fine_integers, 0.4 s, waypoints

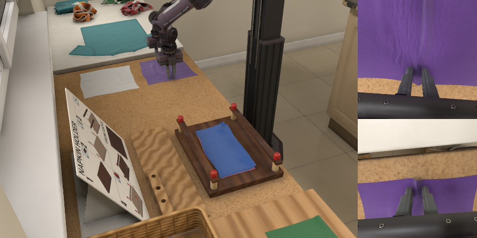R 370 -213 13, 0 1 -100, -100 0 0, 17. L 371 -10 13, 0 0 -100, -100 1 0, 16. Base. Camera 753 1418 814, -22 -78 -58, -95 31 -5
37033,-21292,1320,-22203,22093,129,1687,37149,-1018,1327,22108,-22278,31,1601,0,0,0

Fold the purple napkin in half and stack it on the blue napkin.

36930,-21271,952,-22132,22167,148,1173,37228,-1054,1263,22100,-22270,39,1196,0,0,0
